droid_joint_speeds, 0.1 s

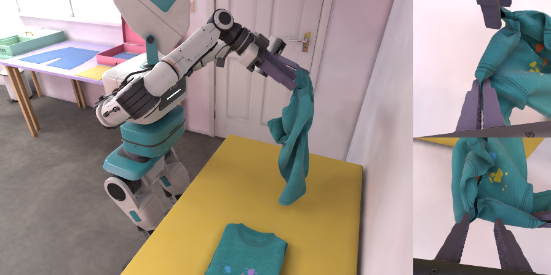R joints 123 29 -80 91 -100 78 -120, 585 -60 484, 77 25 -59, -20 97 15, 42. L joints 112 43 -85 115 -136 57 12, 602 67 463, 91 -36 -18, -34 -44 -83, 4. Torso joints 311. Base. Camera 707 -893 811, -36 76 -54, 91 42 -1

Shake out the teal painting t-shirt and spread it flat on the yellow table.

[-0.07, 0.27, 0.11, 0.31, 0.02, -0.10, 0.36, 0.56, 0.23, -0.10, -0.08, -0.11, 0.23, 0.14, -0.55, 0.95, 0.000, 0.000, 0.000, 0.00]
